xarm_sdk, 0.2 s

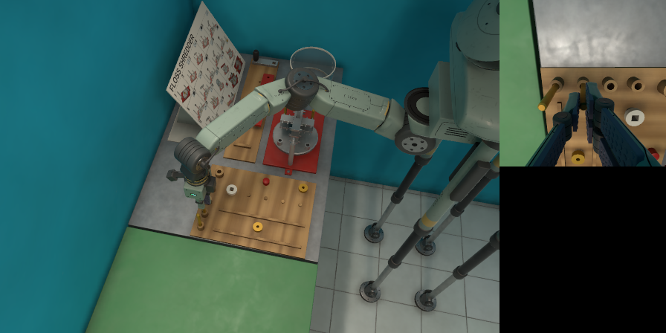R 795 289 894, 0 0 -100, -1 -100 0, 6. Base. Camera 534 832 2009, 11 -52 -84, -98 -21 0
arm.set_servo_cartesian([795.4, 288.9, 894.0, 179.9, -0.1, -0.5])
arm.set_gripper_position(46)
base.move(0.0, 0.0, 0.0)

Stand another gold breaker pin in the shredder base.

arm.set_servo_cartesian([795.4, 287.9, 913.0, 179.9, -0.1, -0.5])
arm.set_gripper_position(0)
base.move(0.1, -0.1, 0.0)
